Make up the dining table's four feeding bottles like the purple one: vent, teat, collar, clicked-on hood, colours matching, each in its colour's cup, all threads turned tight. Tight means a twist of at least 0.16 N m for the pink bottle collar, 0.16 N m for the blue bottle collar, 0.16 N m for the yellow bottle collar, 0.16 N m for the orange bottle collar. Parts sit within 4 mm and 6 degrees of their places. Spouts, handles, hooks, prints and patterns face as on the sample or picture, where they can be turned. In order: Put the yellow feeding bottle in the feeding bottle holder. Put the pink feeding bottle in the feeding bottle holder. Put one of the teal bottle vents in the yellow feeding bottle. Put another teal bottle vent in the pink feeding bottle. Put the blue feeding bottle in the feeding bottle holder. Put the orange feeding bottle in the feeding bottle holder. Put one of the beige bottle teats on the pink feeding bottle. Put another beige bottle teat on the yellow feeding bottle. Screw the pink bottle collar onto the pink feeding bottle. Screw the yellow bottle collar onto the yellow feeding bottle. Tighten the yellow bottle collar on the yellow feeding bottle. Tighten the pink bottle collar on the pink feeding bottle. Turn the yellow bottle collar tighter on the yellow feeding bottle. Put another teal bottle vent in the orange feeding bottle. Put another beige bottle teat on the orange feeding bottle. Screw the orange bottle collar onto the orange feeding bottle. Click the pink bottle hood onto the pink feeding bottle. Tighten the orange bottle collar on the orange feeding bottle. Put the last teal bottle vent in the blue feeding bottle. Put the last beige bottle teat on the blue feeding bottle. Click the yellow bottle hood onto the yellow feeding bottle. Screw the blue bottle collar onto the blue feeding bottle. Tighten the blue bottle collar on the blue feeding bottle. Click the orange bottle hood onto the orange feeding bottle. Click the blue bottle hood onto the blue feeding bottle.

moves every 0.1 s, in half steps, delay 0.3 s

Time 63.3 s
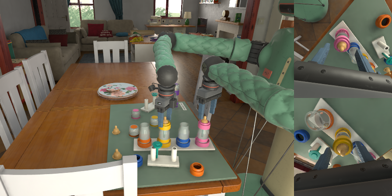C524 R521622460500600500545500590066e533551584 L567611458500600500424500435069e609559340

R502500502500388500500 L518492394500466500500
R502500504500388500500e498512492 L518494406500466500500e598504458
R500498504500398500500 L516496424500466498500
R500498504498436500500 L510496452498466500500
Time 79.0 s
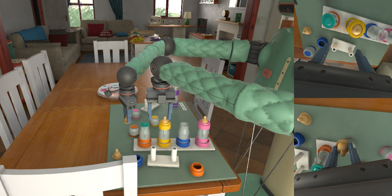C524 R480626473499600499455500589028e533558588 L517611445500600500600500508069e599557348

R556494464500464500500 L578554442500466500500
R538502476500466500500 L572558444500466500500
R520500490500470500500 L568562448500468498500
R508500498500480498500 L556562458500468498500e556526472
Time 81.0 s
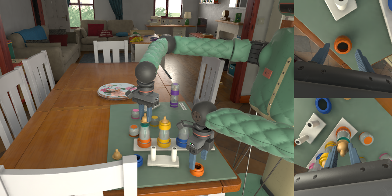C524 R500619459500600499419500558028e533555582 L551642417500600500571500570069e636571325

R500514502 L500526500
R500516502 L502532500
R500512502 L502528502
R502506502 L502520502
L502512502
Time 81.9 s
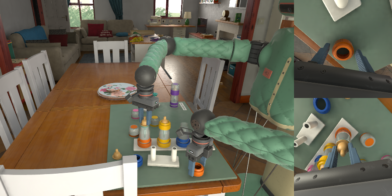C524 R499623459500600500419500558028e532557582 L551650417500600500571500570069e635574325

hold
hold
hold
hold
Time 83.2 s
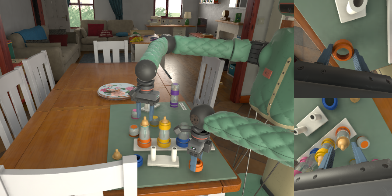C524 R499615460499600500407499536050e533554582 L549644418500600501550500586053e634572326

R482524604500464500500e514522578 L442424552500460500500
R484538600500464500500e514534570 L440430552500462500500
R484546598500462500500e516534568 L436432554500462502500
R484552598500462500500 L434436558500460502500
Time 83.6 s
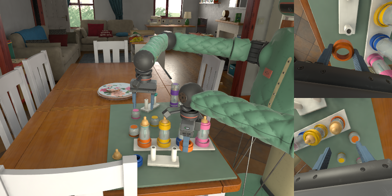C524 R497610470499600500401499512067e535552595 L540629425500600500527500596053e621566332

R482550596500464500500 L432450560500460500500
R482552598500464500500 L426462562500460500500
R482550598500464500500 L422480566500462500500
R484548596500464500500 L424492566500462502500
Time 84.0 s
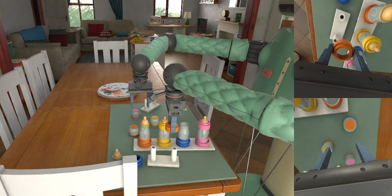C524 R493620494499600499402499481067e539557612 L524613438500600500494500600053e606561342

R486544586502462500500 L432502558500462502500e432500574
R490534568502462500500e518516534 L448508544498462502500
R494522544500464500500e510508518 L468508526500460502500
R498508524500466500500 L484502514500458502500e480514524
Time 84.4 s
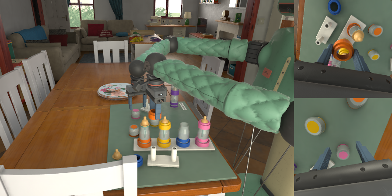C524 R488632515500600499411499455067e546563628 L508608452501600500465500594053e590558356

R502504508502478500500 L496504502500442500500e488520514
L500498500500422500500
L502496500500414500500
L504500500500412500500
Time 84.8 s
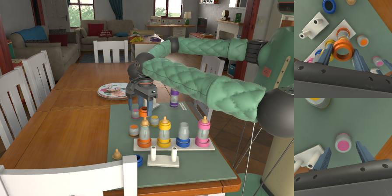C524 R486638526500600499426499432067e549565635 L499610459500600500439500579053e584557364

L502496500500412500500
R502496498 L502496498500412500500e496500506
L502498498500414500500
L502496498500418500500
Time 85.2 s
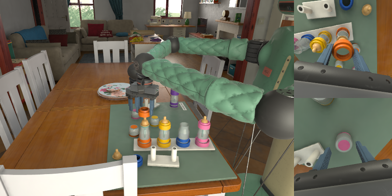C524 R486638526500600500429500430067e549565635 L499610459500600500404500529053e583558365

L502494498500448500500
hold
L504498498
hold
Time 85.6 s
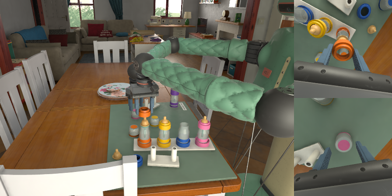C524 R486638526500600500429500430067e549565635 L499610459500600500406500467053e583557365

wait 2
R502496496
L504496496
R502494496
hold
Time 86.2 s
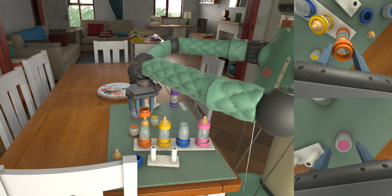C524 R486638526500600500429500430067e549565635 L499610459501600500409500459053e583557365

L502498498
hold
R502502500 L504504498
R502516498 L504518498
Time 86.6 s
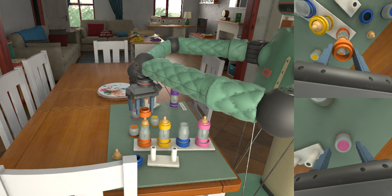C524 R486638526500600500429500430067e549565635 L499610459501600500409500459053e584557364

R500528498 L504530498
R500532498 L504538500
R502528500 L504538500
R504524500 L504534498
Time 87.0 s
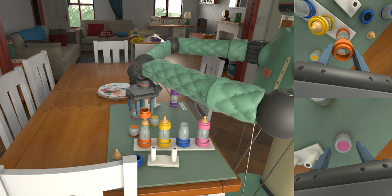C524 R486639526500600500429500430067e549566635 L499611459500600500409500459053e584558364

R502518500 L502528498
R502510498 L502522500
R502506498500500500480 L502518500
L502512498
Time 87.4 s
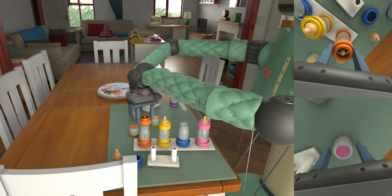C524 R486646526500600500429500430067e549569634 L499621459501600500409500459053e584562364

L502506498
L502504498
L502506498500516500500
L502506498500558500500
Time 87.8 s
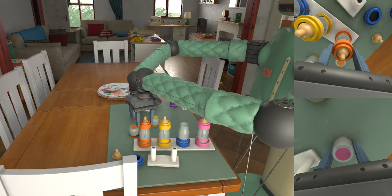C524 R486649526500600500429500430052e549570634 L499625459501600500409500459053e584564364

R502494498500496500500 L502508498500596500500e492506510
R504488498500488502500 L502508498500610500500e492504510
R508476494500480502500 L502508498500610500500
R520458484500476500500 L502508498500614502500
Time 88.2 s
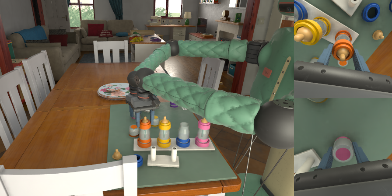C524 R486648526500600500429500430050e549570634 L499625459500600500403500477053e584565364

R536444472500478500500e490478484 L502508498500612502500e496516506
R556440456500478500500e488476478 L502508498500612502500e494508506
R572440442502476500500e484478472 L502508498500614500500
R580446436502476500500e482484466 L502508498500616500500
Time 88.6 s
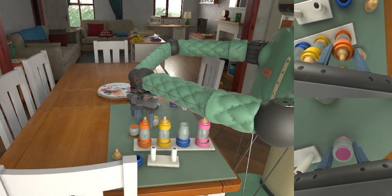C524 R488644524500600499438499421050e549569634 L499625459500600500417500555053e584564364

R582452434500476498500e480484460 L502508500500614502500
R580456436500478498500 L504508500500612502500
R582456434500478500500 L504508500498612502500
R582460436500476500500 L502508498500612500500
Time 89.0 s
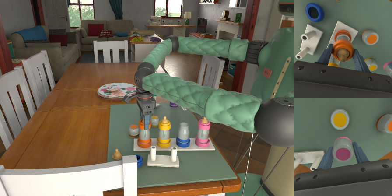C524 R502632513499600500453500412050e547562631 L499625459500600500485500599053e583563364

R582460436500476498500 L502508498500612500500
R582458434500478498500 L502508498500614500500
R582458434500478500500e478480440 L504508498498610502500
R582458436500476500500e480476440 L502508498500612502500
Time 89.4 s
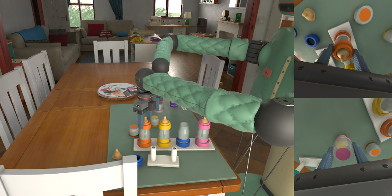C524 R519624500499600500469500405050e543558623 L499625459500600500562500578053e583563364

R584458436500476500500 L502508498500614502500e492506508
R582458436500478500500 L502508498498612502500
R582462434500478500500 L502508500498612502500
R584470434500476498500 L502508500500614500500
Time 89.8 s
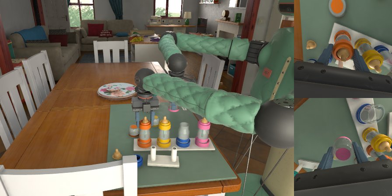C524 R536615486499600500486500401050e539553611 L499625459500600501600500507053e584564364

R582482438500476498500 L502508500500612500500
R572494444498478500500 L502508500500612500500e494510508
R556502456498478500500 L504508500500612502500e494504506
R536504474500476500500 L502508500500614502500
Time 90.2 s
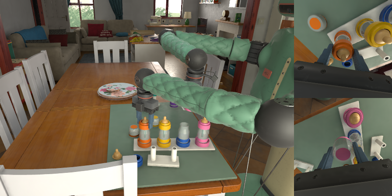C524 R554608471500600500503500400050e535549595 L499626459500600500572500431053e583564364

R520504488500480500500 L502508500498612500500
L502508500498610500500
L502508500498594500500
L502508500498552500500
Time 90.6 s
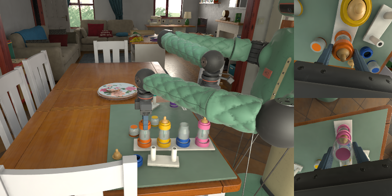C524 R566608462500600500518500402050e533548582 L499626459499600501508501400053e584563364

R502496502500498500500 L502508500498518500500
hold
R502498502500500500500
hold
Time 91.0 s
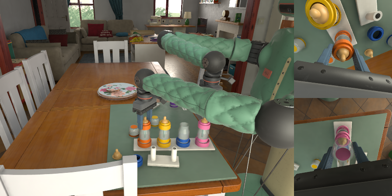C524 R567608461500600500524500403050e533549581 L499626459500600501440501420053e584564364

L502508500498500500514
R500508502 L502504500
R498522502 L502498500
R498532504 L502488502
R502530504 L504490504500496500500
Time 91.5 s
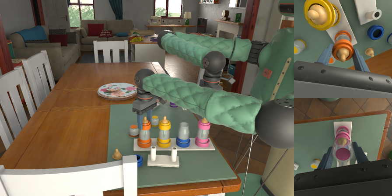C524 R567608461500600500525500403050e533549581 L499626459500600501437501422053e584564364

R504528502e498518500 L504494504500462500500
R504524502500500500490e498518500 L502494502500420500500
R502516502e498518504 L502494500500396500500
R500510502 L502496502500390500500
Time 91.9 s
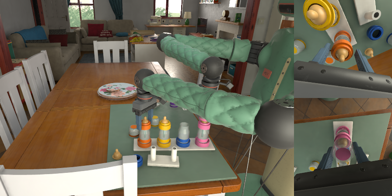C524 R566614461500600500525500403051e533553582 L499626458500600500438500421067e584564364

R500510502 L502494502500388500500
R502516502 L502494502500388500500e494504508
R502526502 L502494502500388500500
R502534502 L500496502500390500500
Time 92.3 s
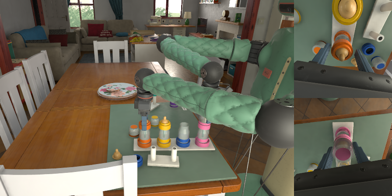C524 R566619461500600500525500403051e532554581 L499625458500600500502500400067e584563364

R502536502 L498496502500388500500e494506508
L498496500500388500500
R502516502 L500494500500388500500
R502500502e500518502 L502494502500390500500e496502506
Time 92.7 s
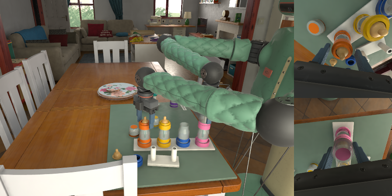C524 R566619461499600500525500403052e532555581 L500624459500600500575500434067e584563364

R504488502e500504504 L504494502500388500500
R504478502e500494504 L504490502500390500500
R504478502e500496504 L504488502500390502500
Re500502502 L504492502500388502500
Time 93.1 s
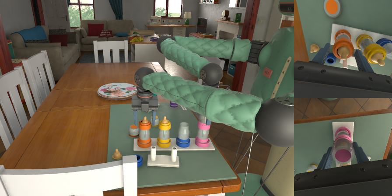C524 R566620461500600500525500403051e532556581 L499624458500600500599500511067e583562364

L502496502500390500500
L500494502500388500500
L500496504500390500500
L502494504500390500500e494502508
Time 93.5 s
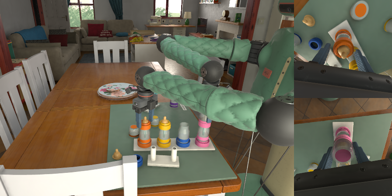C524 R566618461500600500525500403051e533554581 L500623458499600500560500580067e584561364

L502494502500388500500
L502492502500390500500
L502494502500390500500
L502496502500392500500
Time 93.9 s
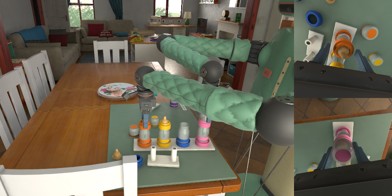C524 R566617461500600500525500403051e533554581 L499623458500600500481500598067e584561364

L502496502500426500500e492500510
L502496502500470500500
hold
hold
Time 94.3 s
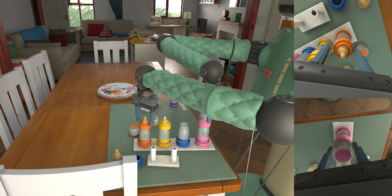C524 R566617461500600500525500403051e533554581 L499622458500600500415500553067e584561364

hold
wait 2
R502498504 L500498506
hold
hold
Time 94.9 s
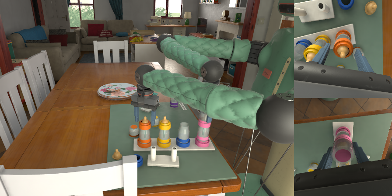C524 R566617461500600500525500403051e533554581 L499622458500600500409500541067e584560364

hold
R502506502 L502496502500500500469
R502514502500500500516
R502512502
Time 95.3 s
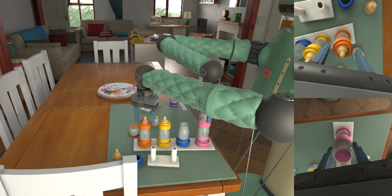C524 R566618461500600500525500403051e533554582 L499622459500600500409500541067e583560365

L502498502
hold
R502496504
R502492504500506500500 L502504502
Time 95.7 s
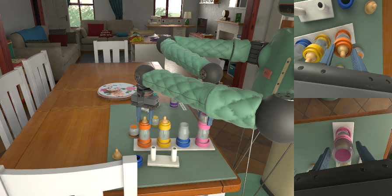C524 R566620461500600500525500403067e532555581 L499622459500600500409500541044e583560365

R500482502498512500500 L502508502500508500500
R500462502498512500500 L502512502500544500500
R500444504500512500488 L502512502500584500500
R494440514500514500500 L502514502498602500500
R486450530500514500500 L502516502498606500500
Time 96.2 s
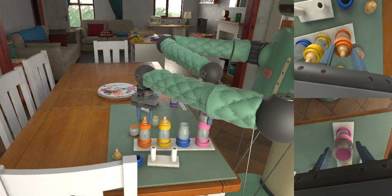C524 R566619462500600500521500402067e533555582 L499622459500600500410499543044e583560364

R472470558500514500500e510490568 L502518502500606498500
R462492580500514500500e516500590 L502520502500606498500
R456506594500512500500e522510602 L502522502498608500500
R454512596500512500500 L502522502498608500500
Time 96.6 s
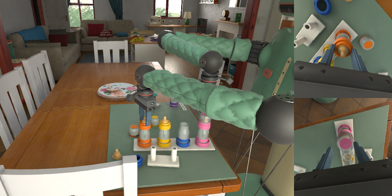C524 R565608463500600499512499401055e534549586 L499622459499600500449500586044e583561365

R452514594500514500500 L502522502500606498500
R452520596502514500500 L504524500500608498500e494518506
R454520596502512500500 L504526500500608500500e496516504
R454518594500512500500 L504528500500606500500e494518506
